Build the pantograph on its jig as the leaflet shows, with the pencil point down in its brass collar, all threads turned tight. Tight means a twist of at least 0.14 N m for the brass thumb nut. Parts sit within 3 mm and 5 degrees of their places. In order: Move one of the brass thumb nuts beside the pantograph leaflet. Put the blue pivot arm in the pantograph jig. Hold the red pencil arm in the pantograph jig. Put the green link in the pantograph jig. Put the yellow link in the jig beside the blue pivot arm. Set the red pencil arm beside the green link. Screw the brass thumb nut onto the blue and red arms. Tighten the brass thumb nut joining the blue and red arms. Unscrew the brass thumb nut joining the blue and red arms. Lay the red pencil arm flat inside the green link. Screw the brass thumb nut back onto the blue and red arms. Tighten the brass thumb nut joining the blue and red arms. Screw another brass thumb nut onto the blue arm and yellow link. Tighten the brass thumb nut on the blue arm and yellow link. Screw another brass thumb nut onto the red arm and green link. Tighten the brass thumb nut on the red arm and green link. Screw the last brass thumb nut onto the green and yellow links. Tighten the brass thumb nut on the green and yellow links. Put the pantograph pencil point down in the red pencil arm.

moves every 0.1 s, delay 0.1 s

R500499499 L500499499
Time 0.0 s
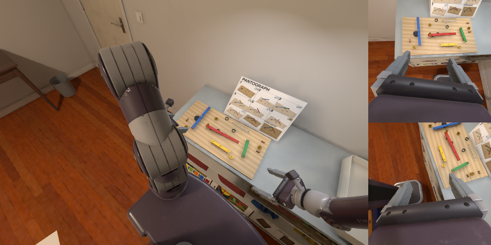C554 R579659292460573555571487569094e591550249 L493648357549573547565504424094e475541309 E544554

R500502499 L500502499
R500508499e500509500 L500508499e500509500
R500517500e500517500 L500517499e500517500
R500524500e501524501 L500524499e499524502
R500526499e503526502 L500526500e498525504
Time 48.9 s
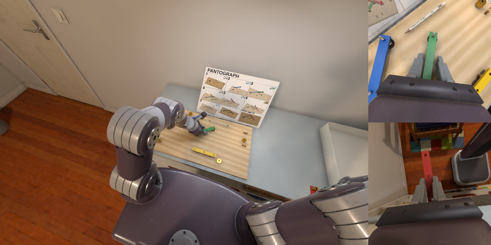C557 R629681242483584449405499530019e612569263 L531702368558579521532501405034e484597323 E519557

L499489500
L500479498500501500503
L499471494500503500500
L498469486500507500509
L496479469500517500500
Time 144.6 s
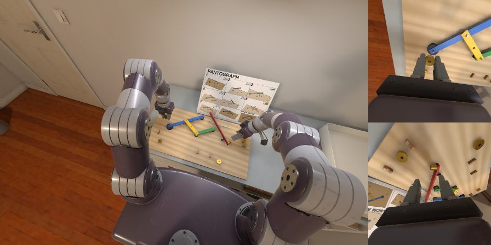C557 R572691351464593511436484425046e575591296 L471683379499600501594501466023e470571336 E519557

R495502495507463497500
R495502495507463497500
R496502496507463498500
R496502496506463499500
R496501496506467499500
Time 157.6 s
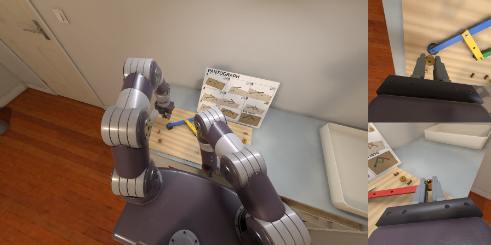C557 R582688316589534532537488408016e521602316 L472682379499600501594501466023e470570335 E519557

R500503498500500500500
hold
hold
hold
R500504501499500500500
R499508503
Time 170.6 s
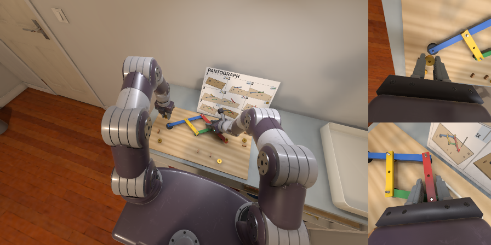C557 R538700378459571557582501557034e561597314 L472681379499600501594501466023e470569335 E519557

R501496499 L512500502500503500500
R501491499 L526502506500507500500
R501482499 L539504510500511500500
R503474498500501500500 L548506512500513500500
R514470495500504500500 L554506513500515500500
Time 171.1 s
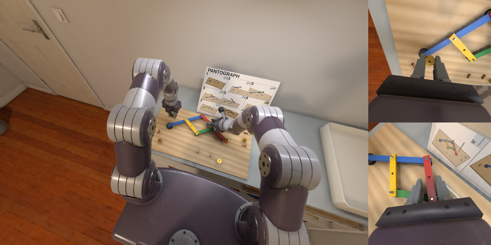C557 R538695378459571557582501557034e561594313 L483683382499600500590501456023e476571337 E519557

R529472490500507500500 L557506514501515499500
R545479486500510500500 L558507514501516499500
R555486483500512500500 L558507514501516499500
R560490481500514500500 L557507514501516499500
R561491481499515500500 L553508514501515499500
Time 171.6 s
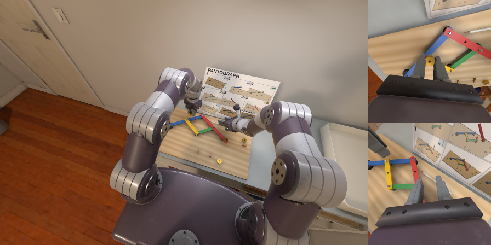C557 R558684372469571563590501543034e568582306 L512687391498600501574502433023e492583340 E519557

R560491481499514500500 L541513510501511499500
R556491482500513499500 L526518506500507499500
R546493485500511499500 L512515503
R534494489500509499500 L502508501501501499500
R519496493 L499502500
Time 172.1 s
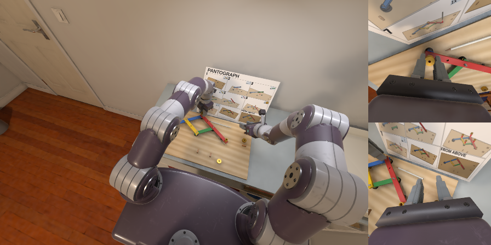C557 R585680364483571569597501522034e581577298 L527694395499600501564502423023e501598342 E519557

hold
R501500499499501500500 L499500499
hold
hold
hold
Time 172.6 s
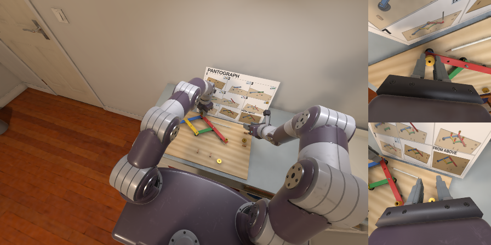C557 R589680363486572568598501519034e583576297 L527695395499600502564502423023e502599342 E519557

hold
hold
hold
R498499500 L498499500
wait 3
L499501499
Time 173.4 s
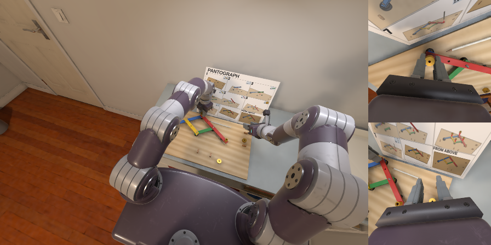C557 R588680364486572568598501519034e583576297 L527695395499600502564502423023e501599342 E519557

L499503499
L499505500
L499506499
R499499499
hold
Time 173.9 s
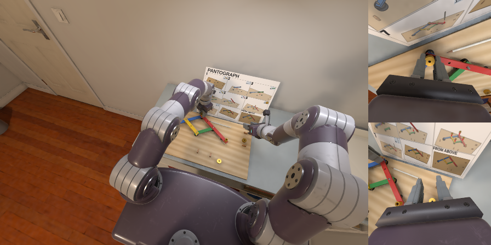C557 R588680364486571569598501519034e583576297 L527697396499600502564502423023e501600343 E519557

L498502499
hold
L498502499500504499500
L498501499500524499500
L498500499500545500500
L498500498500555501500
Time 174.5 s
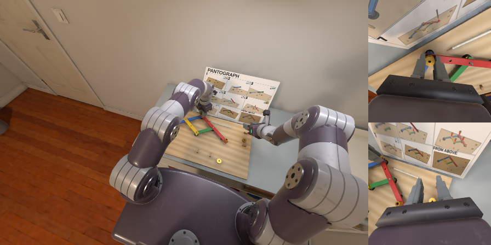C557 R588680364486571569598501519034e583576297 L527697396500600502545501411023e501600343 E519557

L498500498500557500500
L498500498500558500500
L497500499500558500500
L497500499500558500500
L497500499500558500500
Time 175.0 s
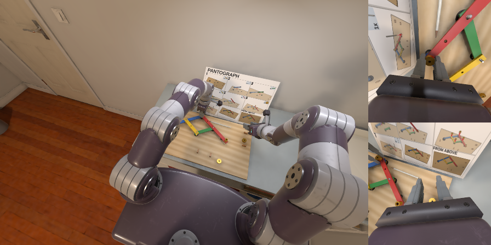C557 R588680364486571569598501519034e583576297 L527697395500600501446501416023e501600343 E519557

L497500499501558500500
L497500499501558500500
L497500499501558501500
L497500499500558501500
L497500499500557501500
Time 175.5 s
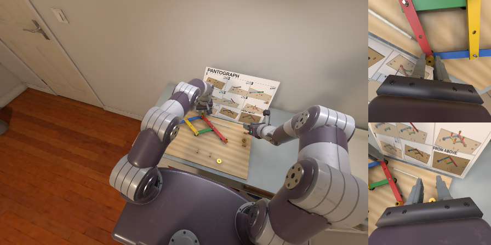C557 R588680364486571569598501519034e583576297 L527697395500600502400500504023e501600343 E519557

L497500499500557500500
L497500499501558500500
L497500500501558501500
L497500500501558501500
L497500500500558501500
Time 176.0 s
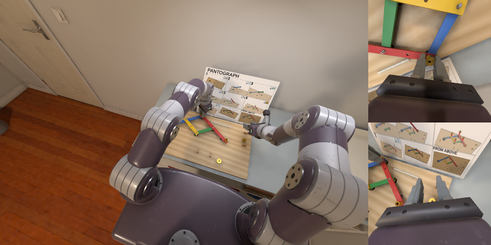C557 R588680364486571569598501519034e583576297 L527697395500600501453499588023e501600343 E519557

L498500500501558501500
L498500500501558500500
L498500500501558500500
L498500500501557500500
L498500500501558500500
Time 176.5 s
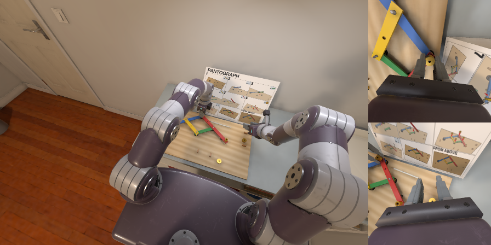C557 R588680364486571569598501519034e583576297 L527697396500600501553499585023e501600343 E519557

L498500499501558500500
L498500499501558500500
L498500499501554500500
L498500499500539500500
L498500499500521500510
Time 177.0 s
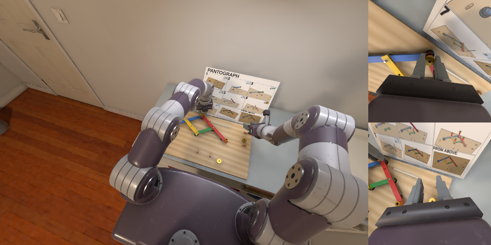C557 R588680364486571569598501519034e583576297 L527697395499600501600501502023e501600343 E519557

L498500499500508500500
hold
hold
L500499499500496500500
L500499499500477500500
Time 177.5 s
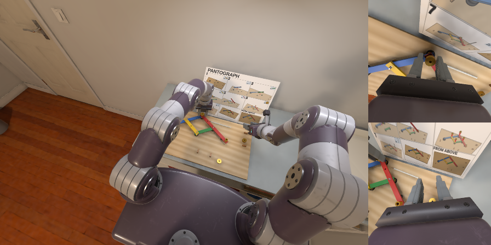C557 R588680364486571569598501519034e583576297 L527697395499600501600501491033e501600343 E519557

L499498499500456500500
L499498499500445500500
L499498499500443500500
L499498499500442500500
L499498499500442500500
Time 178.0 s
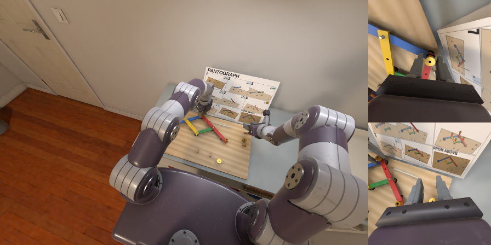C557 R588680364486571569598501519034e583576297 L527697395500600501574500567033e501600343 E519557

L499499499500442500500
L499499499500443500500
L499499499500442500500
L499499499500442500500
L499499499500443500500
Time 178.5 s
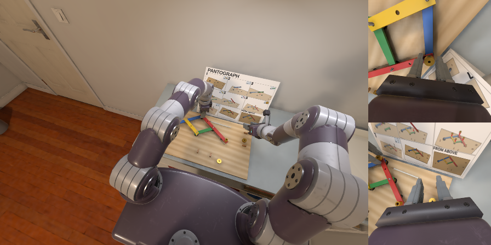C557 R588680364486571569598501519034e583576297 L527697395499600502479498598033e501599343 E519557

L500499499499443500500
L500499499499442500500
L499499499500442500500
L499499499501443500500
L499499499500443500500
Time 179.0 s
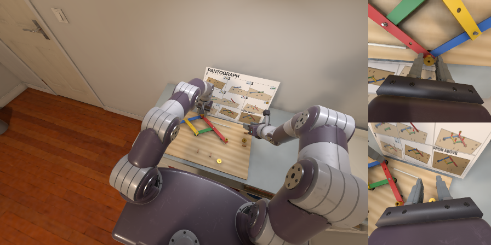C557 R588680364486572568598501519034e583576297 L527697395499600502405499531033e501600343 E519557

L499499499500442499500
L499499499500442499500
L500499499500443500500
L500499499500443500500
L499499499500442500500
